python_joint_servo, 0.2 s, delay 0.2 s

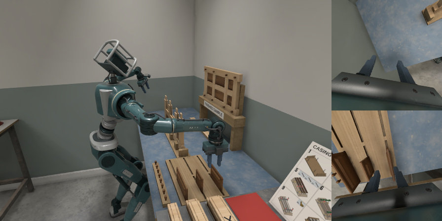R joints 115 93 -117 70 90 -88 -98, 326 -673 137, 0 1 -100, 97 -25 0, 38. L joints 103 86 -79 122 84 -94 -21, 407 400 291, 40 11 -91, -74 -55 -39, 59. Torso joints 330. Base. Camera -222 -1267 692, 42 85 -33, 89 -45 -3
right.servo_j([2.012, 1.619, -2.047, 1.215, 1.571, -1.527, -1.713])
right.gripper.move(0.038)
left.servo_j([1.791, 1.496, -1.386, 2.121, 1.467, -1.637, -0.367])
left.gripper.move(0.059)
torso.move(0.330)
base.move(0.000, 0.000, 0.000)

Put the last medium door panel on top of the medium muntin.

right.servo_j([1.993, 1.588, -2.063, 1.186, 1.588, -1.502, -1.713])
left.servo_j([1.791, 1.494, -1.387, 2.120, 1.467, -1.637, -0.367])
